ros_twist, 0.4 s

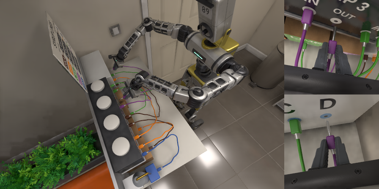R 579 -474 938, 52 -24 -82, -3 -96 26, 15. L 623 -48 1089, 56 -23 -79, -3 -97 26, 15. Base. Camera 660 432 1821, -16 -50 -85, -88 47 -12

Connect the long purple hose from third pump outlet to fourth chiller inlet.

right_twist: {linear: {x: 0.042, y: 0.000, z: -0.002}, angular: {x: 0.01, y: 0.02, z: 0.00}}
right_gripper: {position: 0.000}
left_twist: {linear: {x: 0.047, y: 0.004, z: -0.002}, angular: {x: -0.02, y: 0.01, z: 0.00}}
left_gripper: {position: 0.000}
cmd_vel: {linear: {x: 0.000, y: 0.000}, angular: {z: 0.000}}
